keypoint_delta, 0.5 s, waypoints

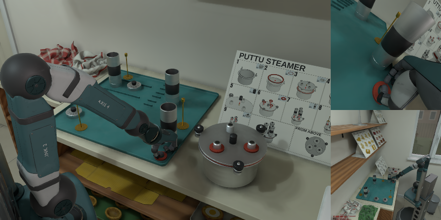R -16 780 893, -3 100 7, 81 -2 58, 0, tips 17 35 106, 19 56 108, 6 44 74. Base. Camera 781, -1 56 83, 100 2 0

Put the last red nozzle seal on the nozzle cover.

R500490499498500499505500504t500504498i501495498m500500495 B500500500
